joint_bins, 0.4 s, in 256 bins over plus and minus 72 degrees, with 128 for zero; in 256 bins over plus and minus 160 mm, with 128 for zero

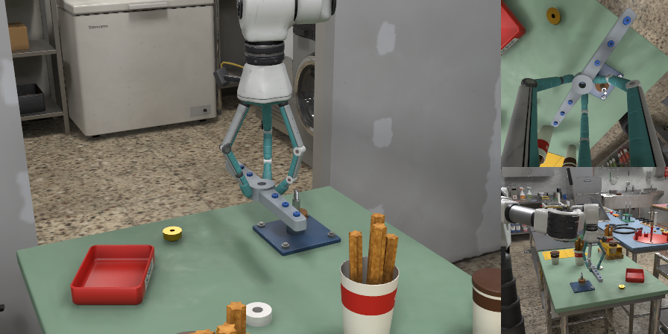R joints 84 42 -92 124 82 -88 -107, 476 -103 100, 0 0 -100, -99 -16 0, 36, tips 0 -30 199, 20 12 198, -18 11 198. Torso joints 430. Base. Camera 784 868 522, -26 -90 -36, -96 28 -1

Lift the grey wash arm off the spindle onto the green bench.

119 122 124 114 118 135 122 31 128 128 128 128 128 128 127 128 129 128 128 128 128
